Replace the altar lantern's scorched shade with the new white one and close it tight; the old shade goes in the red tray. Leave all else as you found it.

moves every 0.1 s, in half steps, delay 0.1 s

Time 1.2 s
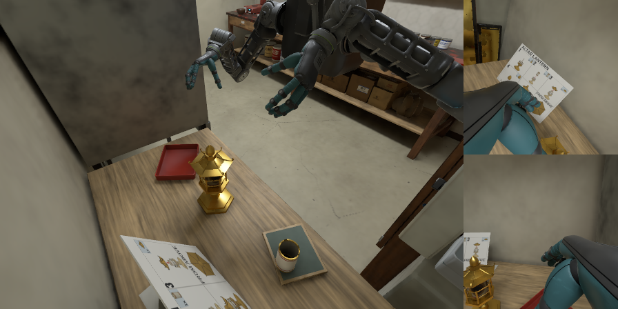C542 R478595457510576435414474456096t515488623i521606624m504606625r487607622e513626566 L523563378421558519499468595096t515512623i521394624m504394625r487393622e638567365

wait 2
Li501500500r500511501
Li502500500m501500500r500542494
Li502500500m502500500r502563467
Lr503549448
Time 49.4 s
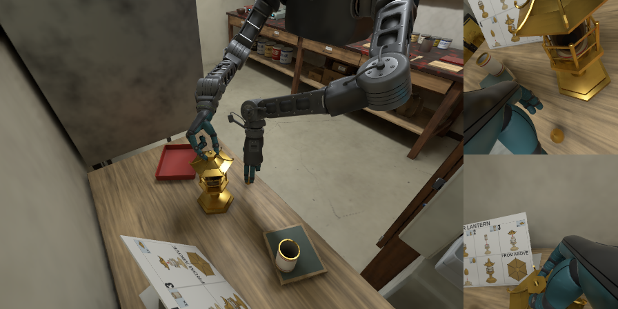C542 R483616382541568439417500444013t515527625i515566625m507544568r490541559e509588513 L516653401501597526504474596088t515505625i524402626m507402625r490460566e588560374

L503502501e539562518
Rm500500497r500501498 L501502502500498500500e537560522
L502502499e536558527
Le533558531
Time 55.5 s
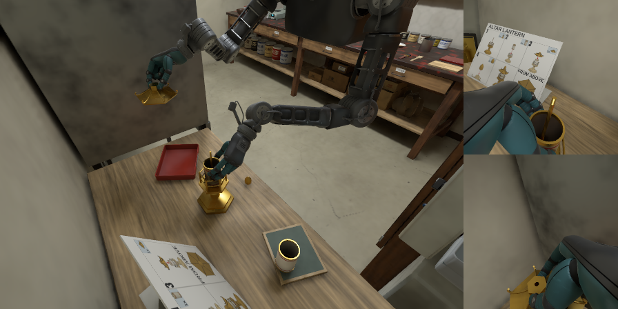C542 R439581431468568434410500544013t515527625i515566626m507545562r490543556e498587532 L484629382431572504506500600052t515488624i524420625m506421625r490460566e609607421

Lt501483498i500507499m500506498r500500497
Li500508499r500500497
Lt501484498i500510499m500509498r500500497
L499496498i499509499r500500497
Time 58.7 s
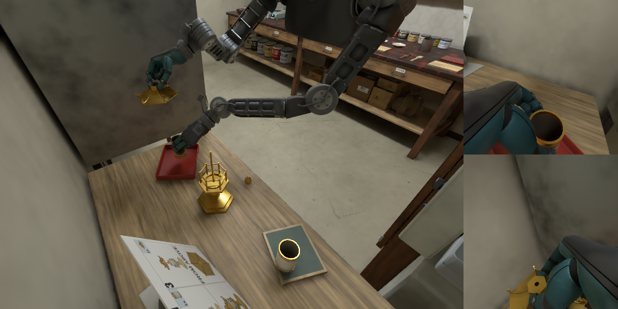C542 R439581431468568434410500544013t515528624i515566626m507545562r490543556e498587532 L447644432437572529541500591050t515486624i524421625m506421625r490457556e576597424

L500514500501500497500
L500528500499500494500
L499536503499500494500
L499540503499500494500e484490501
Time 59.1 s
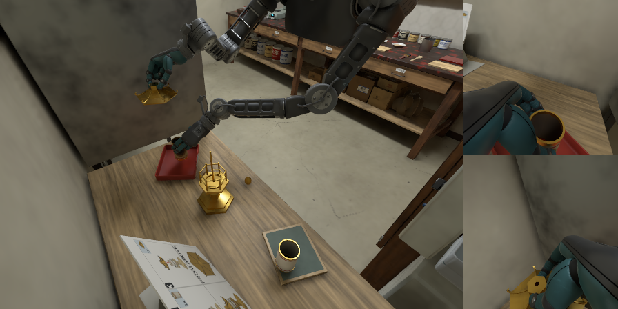C542 R439581431468568434410500544013t515528624i515566626m507545562r490543556e498587532 L447647432438573529541499591050t515486624i524421625m506421625r490457556e575596425

L500538500e485488495
L501528497e490490495
L500514500
hold
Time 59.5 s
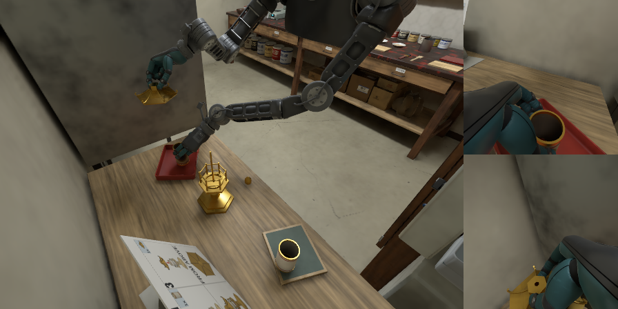C542 R439580431468568434410500544013t515528624i515566626m507545562r490543556e498587532 L447654432440575528541499591050t515486624i524421625m506421625r490457556e572594425

hold
hold
hold
Lt500487499i500506500m499506499
Lt500496500i500502500m500502500e497496492
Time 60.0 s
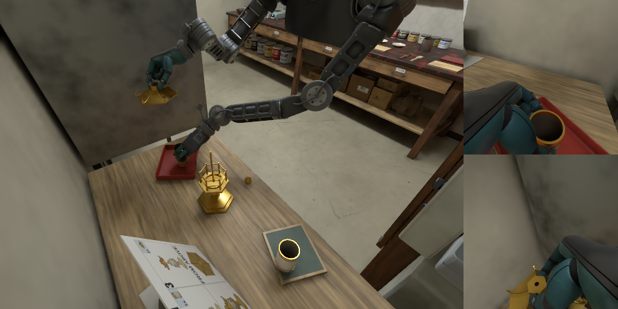C542 R439581431468568434410500544013t515528624i515566626m507545562r490543556e498587532 L447655432440575528541499591050t515486624i524421625m506421625r490457556e572594425

Lt500501500i500499500m500499500
L499500498500502500500t500503500i500497500m500497500e496492486
L500500500t500505500i500495500m500495500
L501498497500500500500t501516500i500484500m500484500r500501504
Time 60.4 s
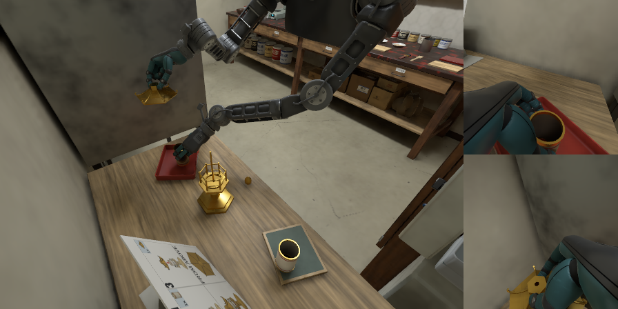C542 R439581431468568434410500544013t515528624i515566626m507545562r490543556e498587532 L447655432440575529542499591055t515489625i524419625m506419625r490457556e572593424

L511490495t500516500i500484500m500483500r500501505
L523476488r500501505
L546460479r500501505
L566448470500498500500m500499500r500501505
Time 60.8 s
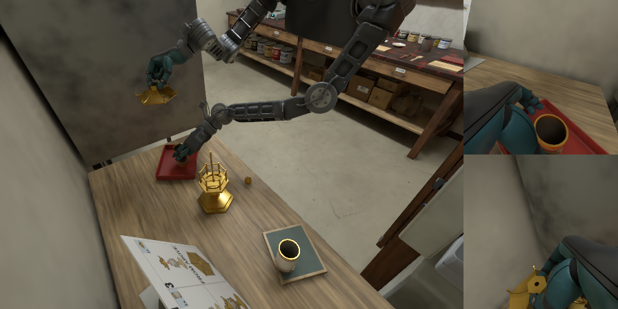C542 R439581431468568434410500544013t515528624i515566626m507545562r490543556e498587532 L451652430440575528541499591088t515505625i524402626m506402626r490459561e574594421

L593448475500492500500
L612454482501484502500t501499500
L621464490501478502500
L624472491498476501500
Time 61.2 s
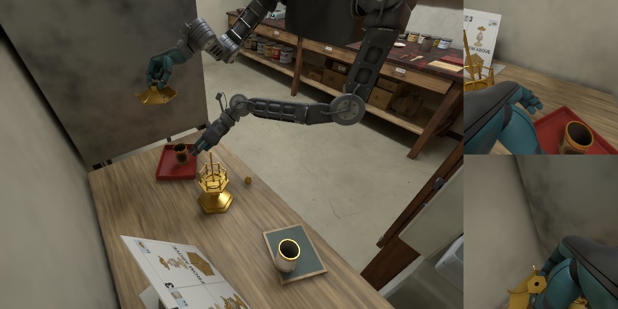C542 R439581431468568434410500544013t515528624i515566626m507545562r490543556e498587532 L471641426438575524535498594088t515505625i524402626m506401626r490460566e593599411

L624478479498476501500e603510483
L620484463498476501500e601500477
L611492440499476503500e597490470
L602498425499476503500e591480469
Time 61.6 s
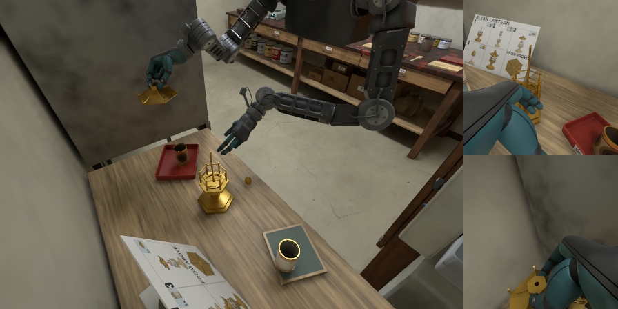C542 R439581431468568434410500544013t515528624i515566626m507545562r490543556e498587532 L496637420435575513518499598088t515505625i524402626m506401626r490460566e614602407

L590502411500476500500e582472465
L582504401500476500500e573468466
L575508397498476501500e566464466
L569510396498476501500e558462468
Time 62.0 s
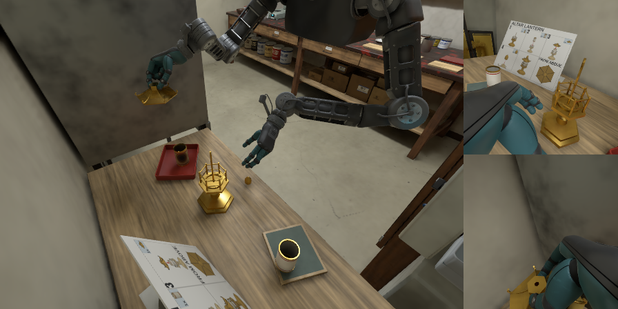C542 R439581431468568434410500544013t515528624i515566626m507545562r490543556e498587532 L515637401433574502502499600088t515505625i524402626m506401626r490460566e632597400

L563512390498478501500e548462470
L559514387500478500500e541464472
L557516387500476500500e534464474
L555514388498476501500e528466478
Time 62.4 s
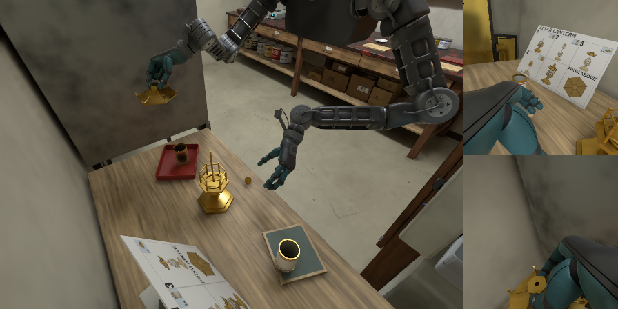C542 R439581431468568434410500544013t515528624i515566626m507545562r490543556e498587532 L528640378433574491485499599088t515505625i524402626m506401626r490460566e643589393

L555514388498476501500e525468480
L557514387500476500500e521470480
L557514387500476500500e515474483
L553514389498476501500e510478486
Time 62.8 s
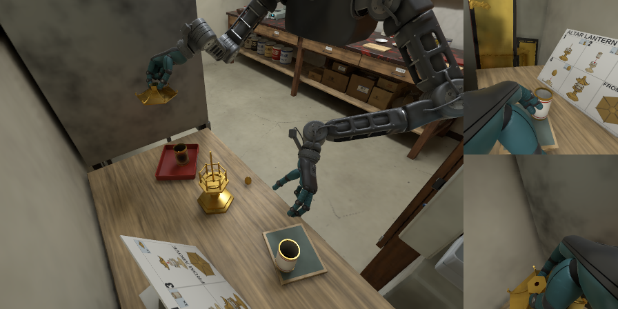C542 R439581431468568434410500544013t515528624i515566626m507545562r490543556e498587532 L539643354435573479469500595088t515505625i524402626m506401626r490460566e648582389

L550514398498478501500e507482489
L544512409500482500500
L533508432500486500500
L522506456500490500500
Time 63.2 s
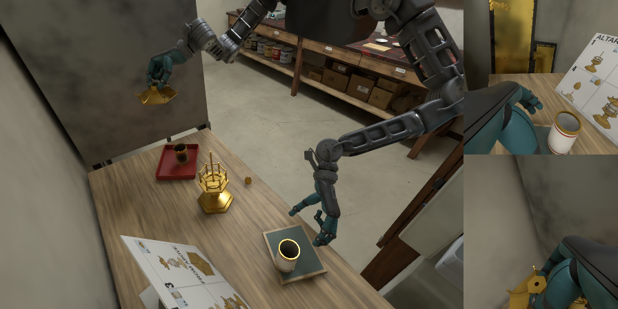C542 R439581431468568434410500544013t515528624i515566626m507545562r490543556e498587532 L549645333438572470455499589088t515505625i524402626m506401626r490460566e650578386

L511504479
Rt503520494
hold
hold
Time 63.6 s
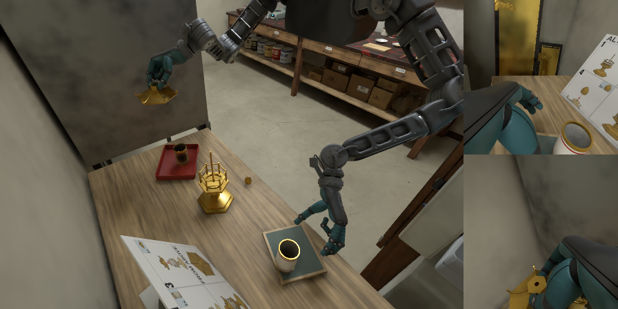C542 R439581431468568434410500544013t515527624i515566626m507545562r490543556e498587532 L551646329439572468453499588088t515505625i524402626m506401626r490460566e650577386

L486504500t500495500i500505500m500505500
L471510495t500490500m500510500
L456516490500502500500t500496500i500504500m500504500
L450520484t500497500i500504500m500505500
